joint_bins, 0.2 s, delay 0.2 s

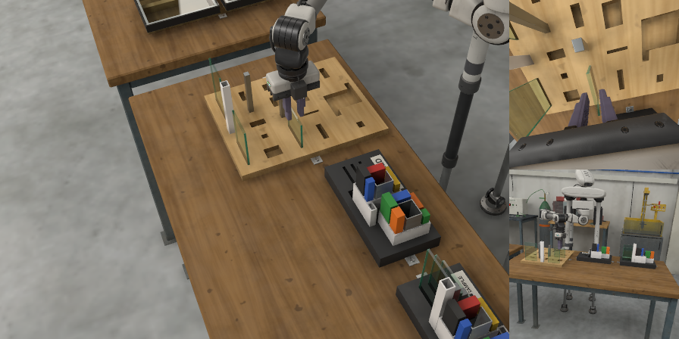R joints 70 96 -86 108 97 -92 -44, 700 -129 82, 0 0 -100, -99 13 0, 20. Torso joints 628. Base. Camera 1192 811 1071, -25 -62 -74, -89 45 -8

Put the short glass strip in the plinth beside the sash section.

128 129 126 128 128 130 128 46 128 128 128 128
